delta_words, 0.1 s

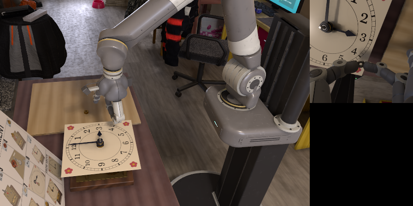R -101 658 806, -2 100 4, -44 -4 90, 9, tips 0 -18 158, 30 106 171, 0 14 160, -30 111 168. Base. Camera 1640, 4 59 81, 100 -7 0

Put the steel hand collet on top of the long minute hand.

R left 15 up 14 near 45 tipnear 1 ccw 5 close 9t500503499i500500499m500496498r500502499 B500500500
